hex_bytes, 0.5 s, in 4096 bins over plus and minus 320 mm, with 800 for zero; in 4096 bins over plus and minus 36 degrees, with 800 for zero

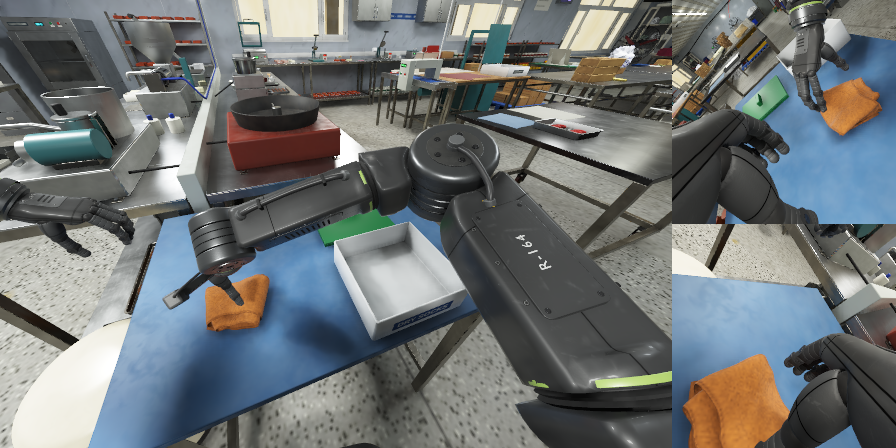R -217 380 261, 4 100 0, -75 3 66, 81, tips 13 -11 103, 18 89 104, 3 90 105, -11 90 102, -23 85 87. L -425 296 291, 13 99 5, -91 14 -38, 55, tips 13 -5 105, 18 -73 105, 3 -73 105, -11 -73 102, -23 -75 92. Base. Camera 1258, 0 64 77, 100 0 0

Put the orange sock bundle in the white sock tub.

7DD7F48F879684DC3B0008008008008008008008008008008008008008008008008008008008008008004F2800800800800800800800800800800800800800800800800800800
